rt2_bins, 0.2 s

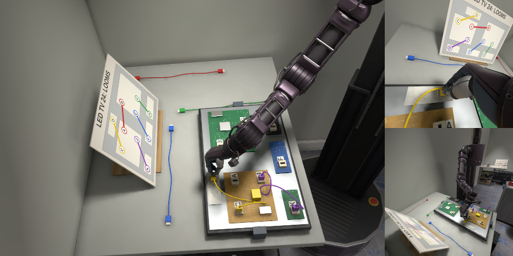R 538 -370 101, 25 12 -96, 7 -99 -11, 0, tips 14 37 104, 14 49 106, 4 37 92, -9 35 51, -18 34 46. Base. Camera 1019 -71 1040, -50 -38 -78, -55 83 -6

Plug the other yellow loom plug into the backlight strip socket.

0 128 128 128 128 128 128 209 128 126 128 127 129 127 128 130 124 128 128 128 128 128 128 128 128 128
